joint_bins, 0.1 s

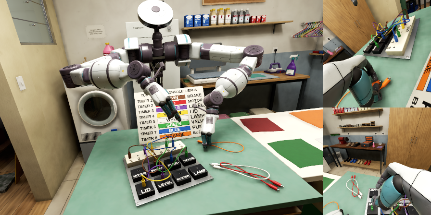R joints 96 43 -79 105 59 -53 79, 768 -6 241, -2 53 -85, 100 1 -1, 14, tips 21 34 153, 23 82 155, 9 55 92. L joints 101 53 -112 112 39 -41 60, 665 169 0, 1 0 -100, -91 42 -1, 0, tips 24 -42 133, 27 -69 135, 9 -56 78. Torso joints 512. Base. Camera 1442 -127 536, -93 8 -35, 11 99 -7

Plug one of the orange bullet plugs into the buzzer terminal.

137 123 117 130 124 130 141 31 128 128 128 128 128 128 128 128 128 128 128 128 128 128 128 128 1 128 128 128 128 128 128 128 128 128 128 128 128 128
